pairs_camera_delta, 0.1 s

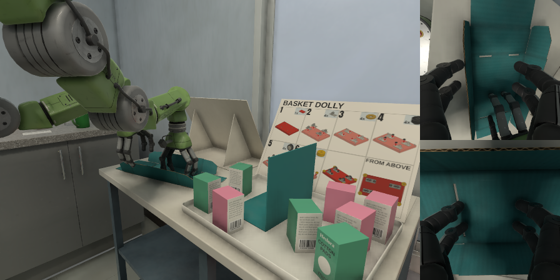R -111 114 856, 1 97 24, -87 -11 47, 73, tips 18 -44 146, 18 45 147, -18 44 146, -18 -44 146. L -258 53 874, 15 87 47, 46 -48 75, 72, tips 18 42 146, 18 -45 146, -18 -54 147, -18 44 146. Base. Camera 320, -1 -97 -23

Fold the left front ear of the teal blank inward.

R: position x=-1 y=+7 z=-1 rotation rx=-0.4 ry=-0.3 rz=-0.3 grip=-1 thumb thumb_x=+0 thumb_y=+0 thumb_z=+0 index index_x=+0 index_y=-1 index_z=+0 middle middle_x=+0 middle_y=+0 middle_z=+0 ring ring_x=+0 ring_y=-3 ring_z=+1 | L: position x=-42 y=-12 z=+10 rotation rx=-5.7 ry=-0.7 rz=+3.2 grip=-1 thumb thumb_x=+0 thumb_y=+0 thumb_z=+0 index index_x=+0 index_y=+1 index_z=+1 middle middle_x=+0 middle_y=+10 middle_z=+0 ring ring_x=+0 ring_y=+0 ring_z=+1 | base forward=+0 left=+0 turn_left=+0.0
